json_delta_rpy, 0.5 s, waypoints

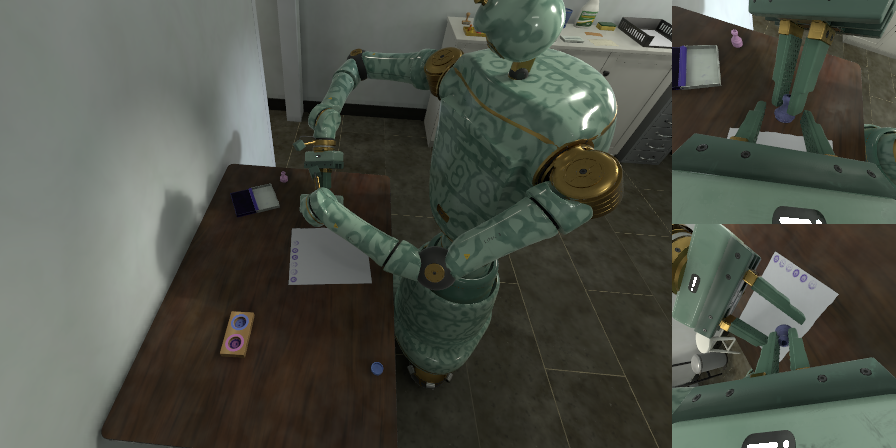R 454 -174 129, 21 61 -77, 56 -72 -41, 14. L 460 -158 113, -25 -72 -64, -94 34 -1, 50. Base. Camera 683 545 816, -24 -63 -73, -94 33 3

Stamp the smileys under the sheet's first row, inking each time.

{"right": {"position": {"x": 0.7, "y": 0.4, "z": -0.3}, "rotation": {"roll": -0.1, "pitch": 0.0, "yaw": 0.0}, "grip": 0.00}, "left": {"position": {"x": 0.7, "y": 0.5, "z": -0.3}, "rotation": {"roll": -0.1, "pitch": 0.0, "yaw": 0.0}}, "base": {"forward": 33.3, "left": 23.7, "turn_left": 14.9}}
